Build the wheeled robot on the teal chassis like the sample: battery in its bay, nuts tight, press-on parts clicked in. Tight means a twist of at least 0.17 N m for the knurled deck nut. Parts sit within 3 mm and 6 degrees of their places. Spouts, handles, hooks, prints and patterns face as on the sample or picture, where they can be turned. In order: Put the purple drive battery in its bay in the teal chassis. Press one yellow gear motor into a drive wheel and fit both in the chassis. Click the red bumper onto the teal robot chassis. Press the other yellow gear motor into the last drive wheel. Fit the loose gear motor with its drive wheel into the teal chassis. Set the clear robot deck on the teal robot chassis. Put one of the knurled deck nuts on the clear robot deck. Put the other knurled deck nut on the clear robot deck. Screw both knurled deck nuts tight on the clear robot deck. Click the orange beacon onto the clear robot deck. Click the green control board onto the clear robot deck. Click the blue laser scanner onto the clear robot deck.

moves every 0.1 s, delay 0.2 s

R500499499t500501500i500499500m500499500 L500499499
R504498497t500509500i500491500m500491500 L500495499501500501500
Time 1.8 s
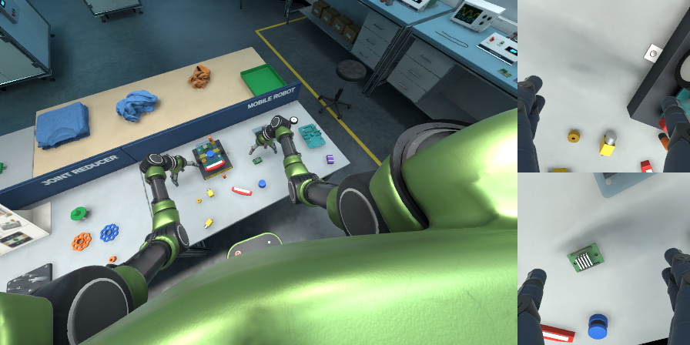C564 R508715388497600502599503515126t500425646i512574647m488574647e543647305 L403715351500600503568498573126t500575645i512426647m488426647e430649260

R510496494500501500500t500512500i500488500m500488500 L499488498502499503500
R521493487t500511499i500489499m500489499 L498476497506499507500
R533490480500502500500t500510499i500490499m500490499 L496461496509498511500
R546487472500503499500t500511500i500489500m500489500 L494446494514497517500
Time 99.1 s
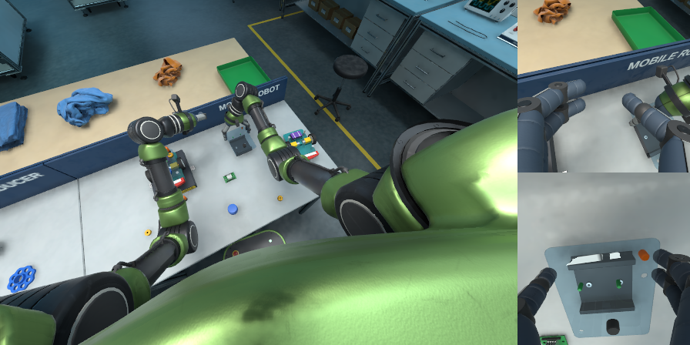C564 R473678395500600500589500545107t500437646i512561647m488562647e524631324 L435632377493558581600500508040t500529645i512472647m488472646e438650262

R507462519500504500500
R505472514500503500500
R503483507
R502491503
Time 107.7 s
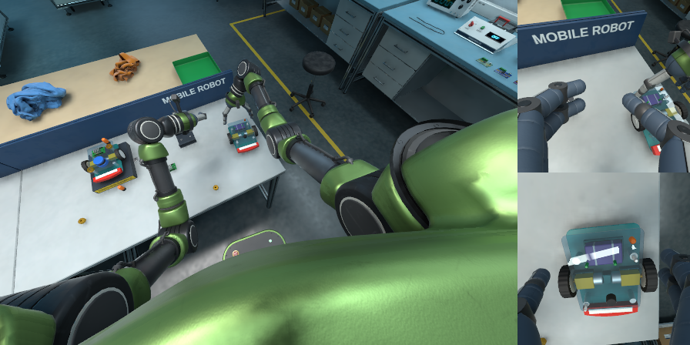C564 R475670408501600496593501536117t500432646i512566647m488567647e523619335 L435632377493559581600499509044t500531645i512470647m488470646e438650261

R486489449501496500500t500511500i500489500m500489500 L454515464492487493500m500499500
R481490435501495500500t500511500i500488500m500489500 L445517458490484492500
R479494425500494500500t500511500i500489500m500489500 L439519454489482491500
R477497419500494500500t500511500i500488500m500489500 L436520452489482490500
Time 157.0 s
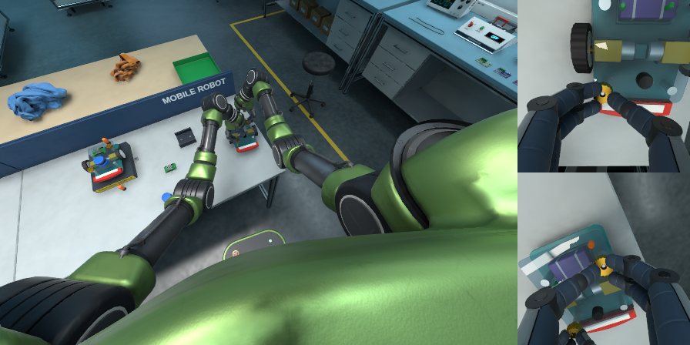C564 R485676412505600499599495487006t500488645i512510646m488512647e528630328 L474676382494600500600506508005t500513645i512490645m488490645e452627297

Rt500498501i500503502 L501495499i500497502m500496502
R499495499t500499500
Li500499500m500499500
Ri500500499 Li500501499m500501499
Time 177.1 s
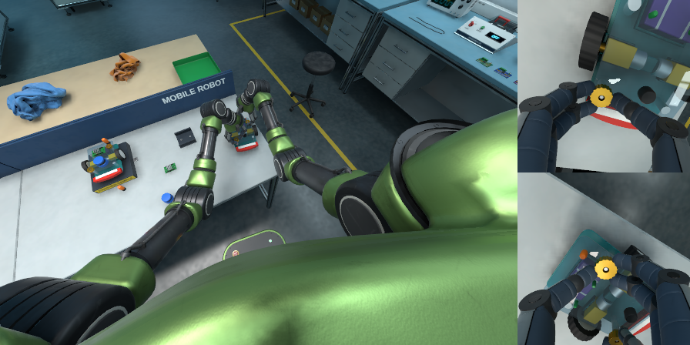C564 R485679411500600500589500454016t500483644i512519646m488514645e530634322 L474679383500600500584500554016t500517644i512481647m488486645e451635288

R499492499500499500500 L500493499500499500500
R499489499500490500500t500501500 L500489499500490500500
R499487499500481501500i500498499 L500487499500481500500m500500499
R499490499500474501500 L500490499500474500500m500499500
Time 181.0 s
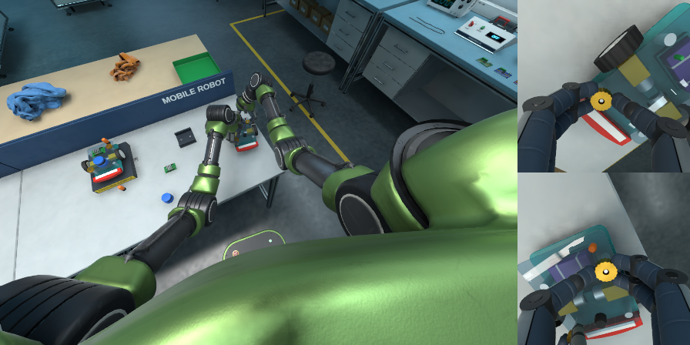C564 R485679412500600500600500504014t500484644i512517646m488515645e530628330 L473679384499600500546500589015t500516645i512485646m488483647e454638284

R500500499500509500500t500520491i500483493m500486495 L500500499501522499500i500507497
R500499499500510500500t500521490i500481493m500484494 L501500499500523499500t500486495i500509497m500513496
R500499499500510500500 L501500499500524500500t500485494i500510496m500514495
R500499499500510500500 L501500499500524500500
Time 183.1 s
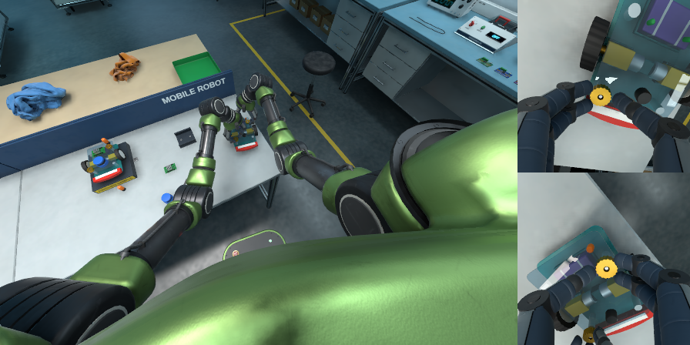C564 R485676412500600500599500485019t500483644i512519646m488519646e530630327 L473676384500600500580500560021t500518645i512480646m488482646e451635288

R500497499500489500500t500498501i500501500m500501500 L499497499500471500500t500502500
R500498499500490500500t500497501i500501501 L499499499501473500500
R500499499500493500500i500501501 L499499499501480500500
L500499499m500499500
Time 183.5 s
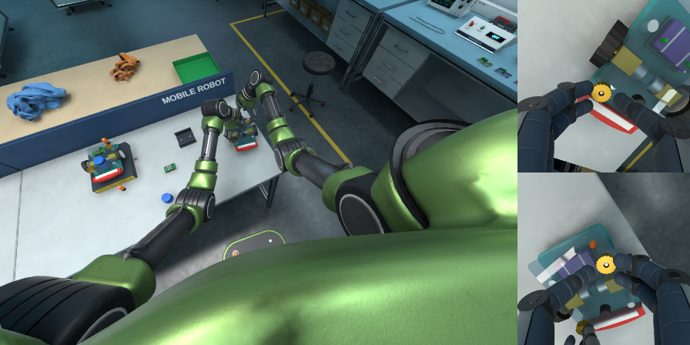C564 R486675412500600500600500497021t500481645i512519646m488519646e530628329 L473675384500600500558500581022t500520645i512480646m488481646e453637285

Rt500499500
hold
hold
Lt500501501i500499500
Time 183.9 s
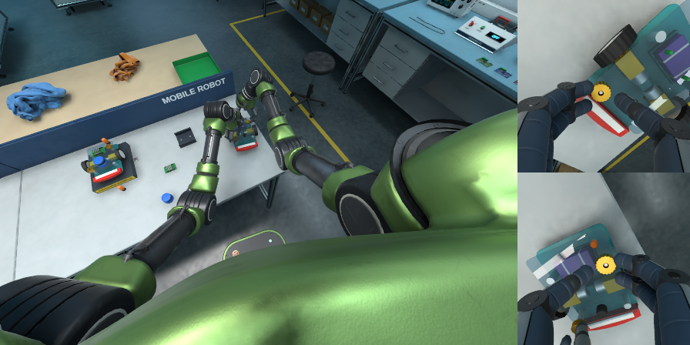C564 R486675412500600499600500500023t500479645i512520647m488519646e530628329 L473675384500600501550500587023t500521645i512480646m488480646e453637284

hold
R500502498501499499500 L499503499499500500500
R500506498 L498507499499499500500
R500508498 L497509499
R500508498 L498509499
R500506498
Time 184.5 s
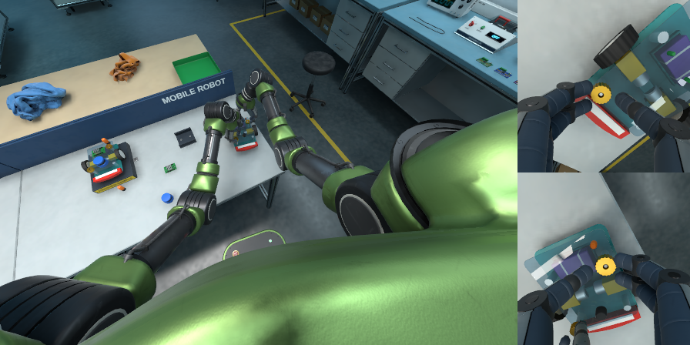C564 R486676412500600500600500501023t500479645i512520647m488519646e530628329 L472676384500600500550500587024t500521646i512480647m488480646e453637284

L500503498
L500501498
R500500499
hold
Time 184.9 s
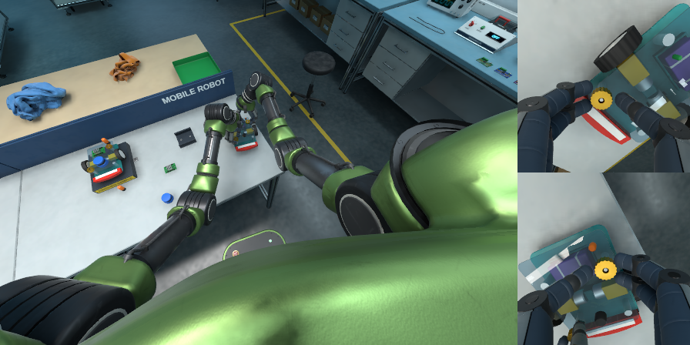C564 R486678411501600500600499501023t500479645i512520647m488519646e530628329 L472678384500600500549500587025t500521646i512480647m488480646e453638284

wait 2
Rt500504500i500495500m500496500 Lt500494500i500505500m500504500
L499499500
Rt500504501 L499500500i500505500m500504500
R500500499t500505498i500495498m500497499 L499501500t500496498i500502499m500503499
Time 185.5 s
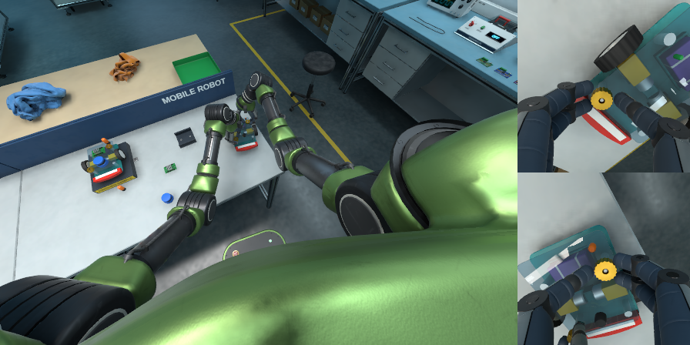C564 R486678412501600500600499501019t500481645i512518647m488517646e530628329 L472678384500600500549500587019t500518646i512483647m488481647e453638284

Rt500516492i500486494m500489495 Lt500489495i500507497m500509497
R500501499t500523487i500481491m500483492 Lt500485493i500510496m500513495
Rt500520490i500483493m500486494
R500499499500500501500t500518493i500484494m500487496 Lt500485493i500510496m500514495
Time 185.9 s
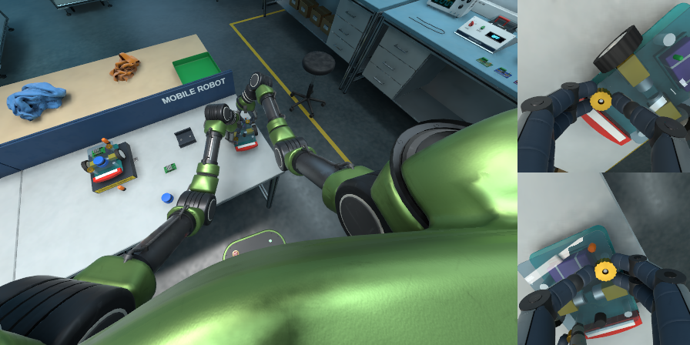C564 R486679412501600500600499501015t500484644i512516646m488515645e530628329 L472679384500600500549500587015t500516645i512485646m488482646e453637284

Rt500516494i500485495m500489497 Lt500490496i500506498m500510497
Rt500516493i500485494m500488496 Lt500489496
Li500507497m500511496
Rt500516494i500486495m500489496 L500500498501502500500t500488495
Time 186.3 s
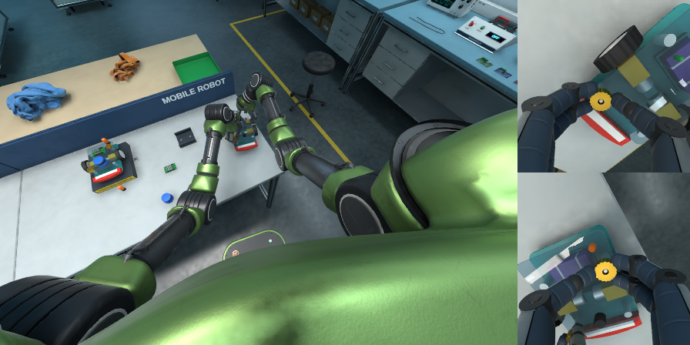C564 R486679412500600500600500501015t500484644i512516646m488515645e530628329 L472679385500600500549500587015t500516645i512485646m488482646e453637284

R499500498500503500500 L501500498501508500500
R499500498500506500500 L501500498501514500500
R499500498500508500500t500515494i500487495m500490496 L501500498500520499500t500487495m500512496
R499500498500509500500 L501500498500522499500t500485493i500510496m500513495
R499500498500509500500t500517492i500484494m500488495 L501500498500524499500t500482492i500512495m500515494
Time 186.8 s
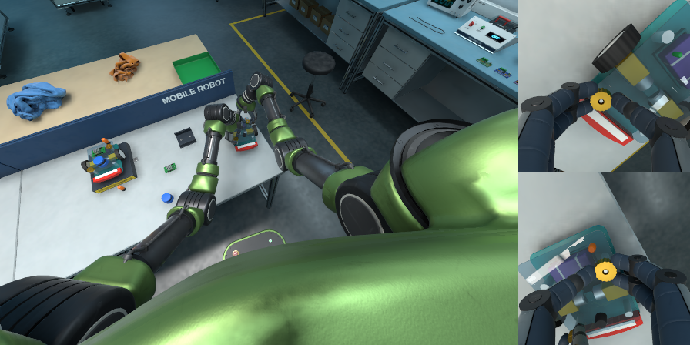C564 R486679412500600500600500497015t500484644i512516646m488515645e530629328 L472679384500600500557500582015t500516645i512485645m488483646e452637285

R499500498500510500500t500519491i500483493m500486494 L501499498501524500500t500480491i500514495m500517494
R499500498500510500500t500520491i500482493m500484494 L500499498501524500500t500479490i500515494m500518493
R499500498500509500500 L500499498500523500500
R499500498500507500500t500520491 L500499499500517499500m500516494
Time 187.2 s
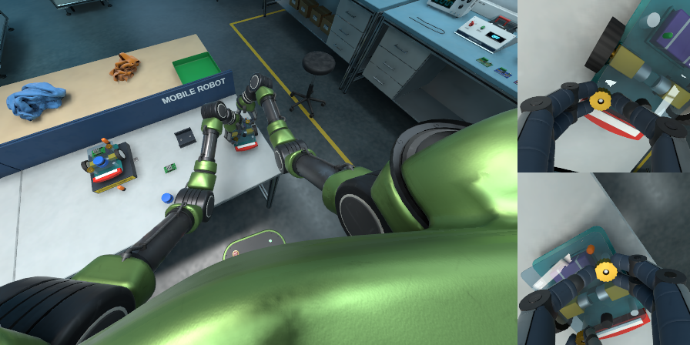C564 R486679412500600500599500487014t500484644i512516646m488516645e530630327 L473679384500600500576500565014t500515644i512484645m488484645e451635287

Lt500481491
hold
Lt500481491i500519493
hold
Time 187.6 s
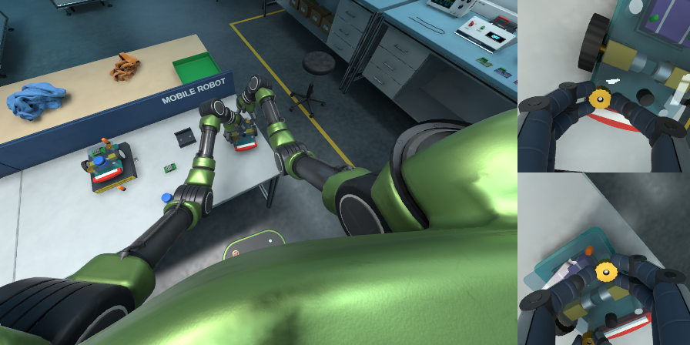C564 R486679412500600500598500480014t500485644i512516646m488516645e530631326 L473679384500600500586500551014t500515644i512482646m488484645e451634289

hold
Rt500510496i500491497m500492497 Lt500490496i500510497m500508497
R499499499t500499500i500499500m500499500 L500498500t500501500i500501500m500501500
R499498499t500499500i500501500m500501500 Lt500502500i500499500m500499500
R499497498t500499500i500502500m500501500 L500497500i500499500m500499500
R499495498i500501500 L499495500
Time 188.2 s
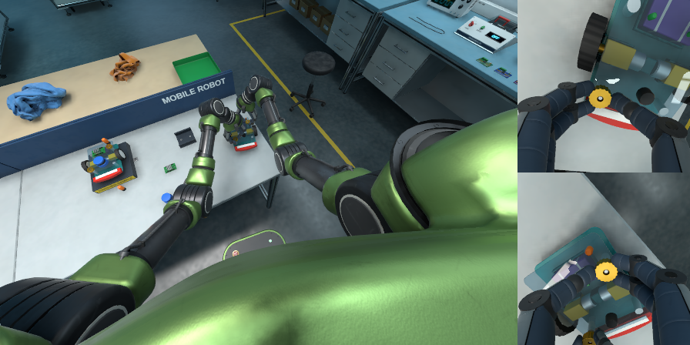C564 R486679412500600500598500480017t500483644i512517646m488517646e530631326 L473679384501600500586499550018t500516644i512480646m488483646e451634289

R500493498 L499492500500498500500
R500489499500497500500 L499489499500491500500
R500487499500493500500i500498499 L500487499500482500500
R500489499500490500500 L500490498500475500500i500501500m500502499
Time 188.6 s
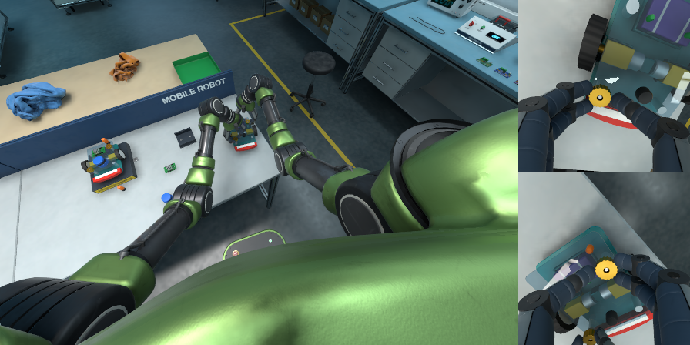C564 R486677411500600500598500480019t500482644i512520647m488518646e530631326 L473677384501600500585499553019t500517644i512480646m488481646e451634289

R500494498500490500500t500499500i500500499 L499494499500472500500t500502501i500501500m500499500
R500497498500490500500t500498500i500501500m500501500 L499497499500471500500t500503501
R500498499500490500500t500497501i500502501 L499499499501472501500t500503501m500498501
Rm500502501 L500499499501480501500t500503501
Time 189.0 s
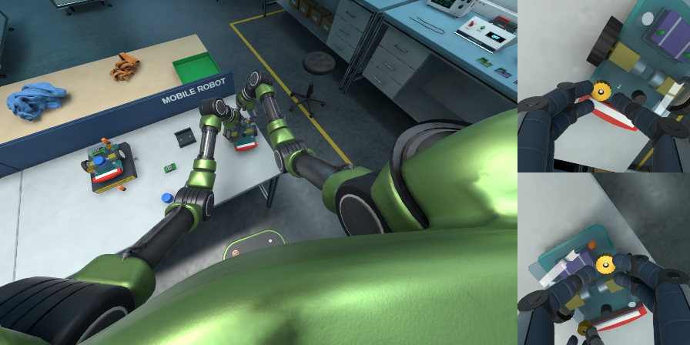C564 R486675411500600500600500491019t500482644i512518646m488518646e530629328 L472675384501600500567500574020t500518645i512481646m488482646e452636286

R500499499 L500499499501488500500i500499500
hold
Lm500499500
L500499499500500500500
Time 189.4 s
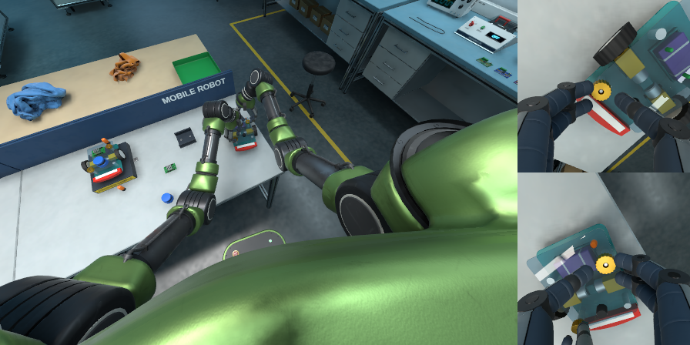C564 R486675412500600500600500497023t500480645i512520647m488520647e530628329 L472675384500600501552499585023t500521646i512480646m488481646e453637284

hold
L499500499
R500503498 L498503499
R501506498501499500500 L496507500500500501500
R501508499 L497509500
R500508499 L498508500
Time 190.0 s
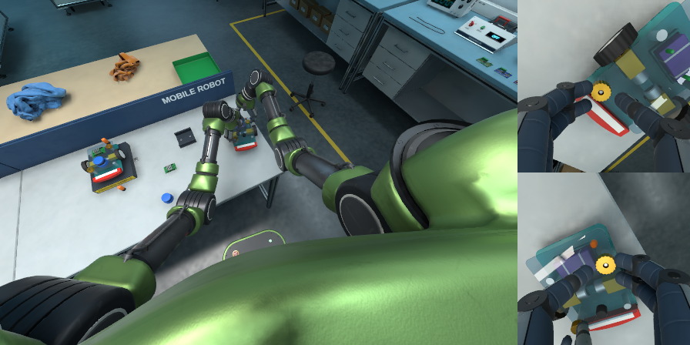C564 R486676411500600500600500497023t500480645i512520647m488520647e530629329 L472676384500600500552500585024t500521646i512480646m488480646e453637284

R500505499 L499506499
R500503499
hold
hold
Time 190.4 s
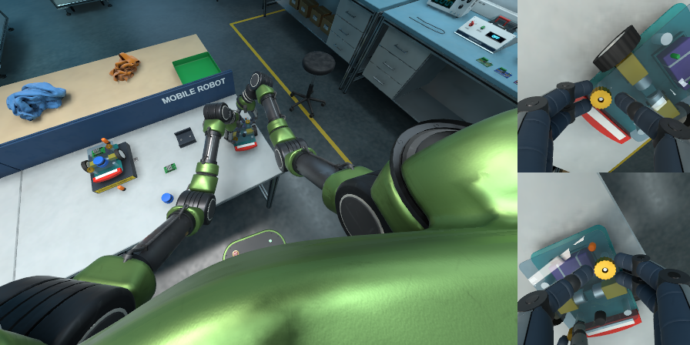C564 R486678412500600500600500498023t500480645i512520647m488520647e530629328 L472678385499600500552500585024t500521646i512480646m488480646e453637284

hold
R499499499500501500500t500503500i500495500m500496500 L500500499499500499500t500495500i500504500m500504500
R499499499499501500500t500504500m500495500 Lm500505500
R499500498t500502500i500499500m500498500 L499500499i500504500
R499501498t500506498i500495498m500495498 L499501499t500496498m500503499
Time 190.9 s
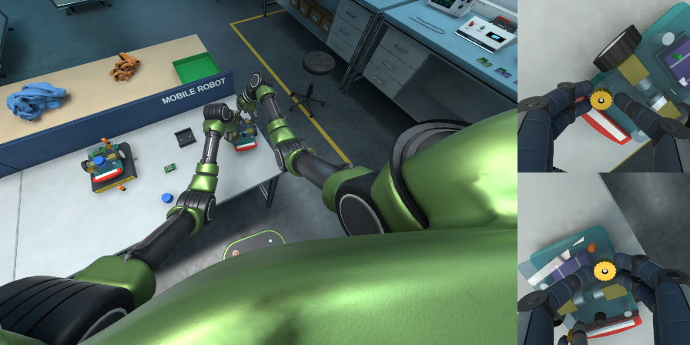C564 R486678412500600500600500497019t500481645i512518647m488517647e530629329 L472678385500600500552500585019t500518646i512482646m488481647e453637285

Rt500514494i500488495m500489495 Lt500490496i500506498m500508497
Rt500519491i500483493m500485494 Lt500484493i500510496m500513495
Lt500489495i500507497m500510496
Rt500519491i500483493m500485494 Lt500488496i500507498m500511497
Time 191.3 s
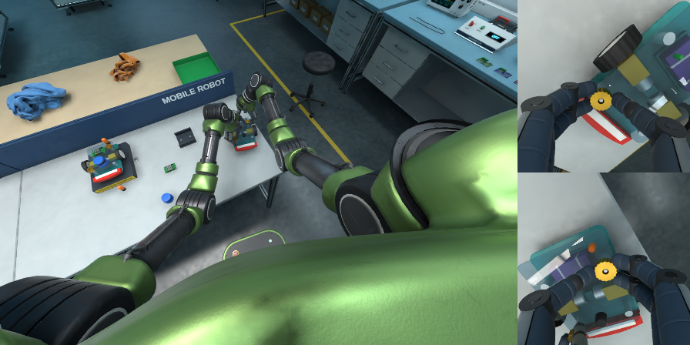C564 R486679412500600500600500497015t500484644i512516646m488515646e530628329 L471679385500600499552501585015t500516645i512485646m488482646e452637285

Rt500514494i500487495m500489496 Lt500488496i500508498
Rt500513494 Lt500487495i500508497m500512496
R500499499 L500500499500501500500t500485493i500510496m500514495
R500499499501503501500t500514494 L500500499501507500500t500487495i500509497m500513496
R500499499501506501500 L500500498501514500500t500489496i500507498m500511497
R500499499501508501500t500516493i500486494m500488495 L500500498501520500500i500508497m500512496
R500499499500509500500t500517493i500485494m500487495 L500500498501523500500t500487495i500509497
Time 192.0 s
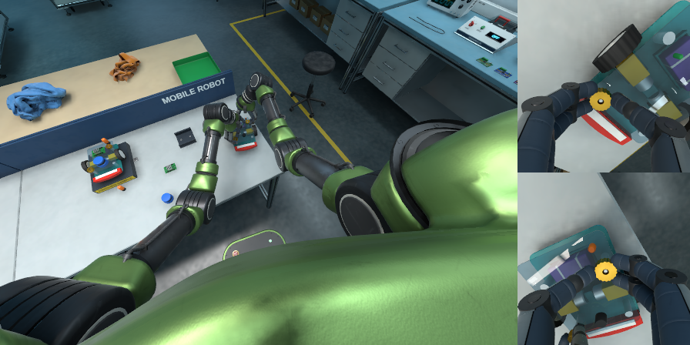C564 R486679412500600500600500496015t500484644i512516646m488515646e530629328 L472679385500600499555500583015t500515645i512485646m488482646e452637285

R500499499500509500500t500520491i500483493m500485494 L500500499501524500500t500485494i500510496m500513495
R500499499500510500500t500523489i500481492m500482492 L500500498501524500500
R499499499500510500500t500524488i500480491m500481492 L500500498500524499500
R499499499500509500500 L500500499500523499500m500512496
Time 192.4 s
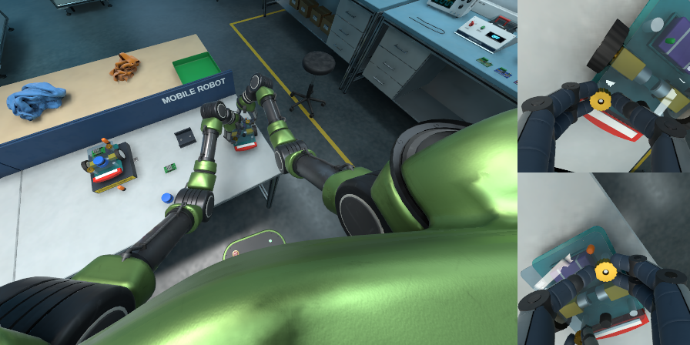C564 R486679412500600500599500487014t500484644i512516646m488515646e530631327 L472679385500600500574500568015t500516645i512485646m488483646e451635287

R499499499501507500500t500522489 L500500499500517499500i500512495
hold
Lt500485493i500515495
Lt500484493
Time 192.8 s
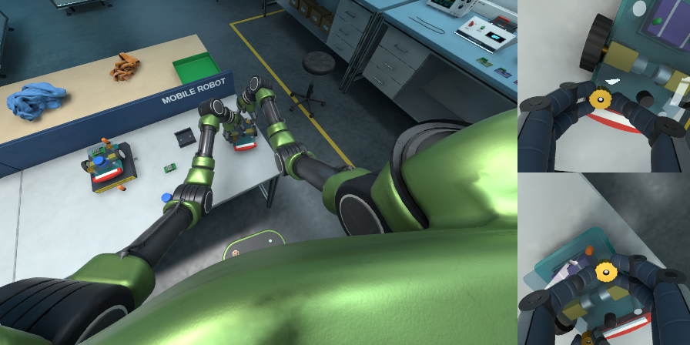C564 R486679412500600500597500478014t500485643i512516646m488515646e530632325 L472679384500600500587500550015t500515645i512483646m488484646e450633290

Li500516494
Lt500484493i500517494m500512496
Rt500517492i500485494m500486494 Lt500488495i500513496m500509497
Rt500506498i500495499m500495499 L500499499500500500500t500496499i500504499m500503499
R499498499t500499500i500501500m500501500 Lt500501500i500499500m500499500
R499497498t500499500i500501500m500501500 L500498499t500502500i500498500m500498500
R499497498t500499500 L499497500m500498500
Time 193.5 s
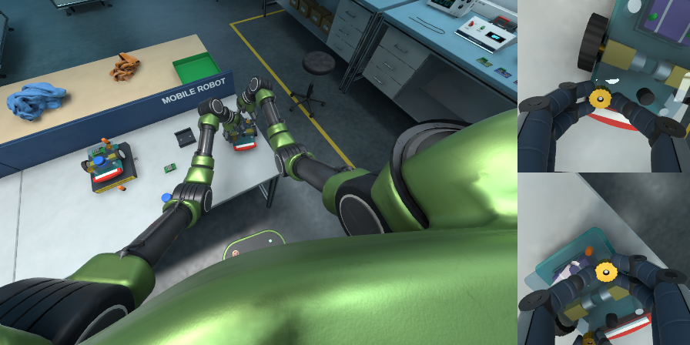C564 R486679412500600501597500477015t500484644i512517646m488517646e530632325 L472679384500600500588500548016t500516645i512481646m488484646e450633290

R500495498 L499495500
R500492498500499500500 L499492499500498500500
R499489498499496500500m500498499 L499489499500491500500
R499487498499493500500i500498499 L500487498500482500500
